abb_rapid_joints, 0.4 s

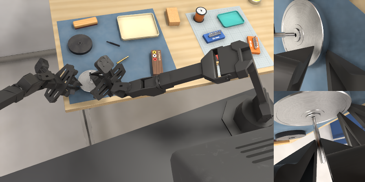R joints 66 33 93 -95 32 112, 402 38 61, 77 44 -46, -52 86 -4, 6. L joints 39 21 110 59 25 7, 404 96 18, 20 -62 -75, -23 72 -66, 17. Camera -173 156 940, 45 -24 -86, -37 -93 7
T_ROB_R: MoveAbsJ [66.1,32.7,92.8,-94.9,31.8,111.9], vmax, fine, tool0;
T_ROB_R: g_MoveTo 6.5;
T_ROB_L: MoveAbsJ [39.2,20.9,109.6,58.8,24.7,7.2], vmax, fine, tool0;
T_ROB_L: g_MoveTo 17.4;

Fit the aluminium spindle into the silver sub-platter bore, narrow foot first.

T_ROB_R: MoveAbsJ [66.1,33.2,92.8,-96.2,32.3,114.9], vmax, fine, tool0;
T_ROB_R: g_MoveTo 4.9;
T_ROB_L: g_MoveTo 17.1;
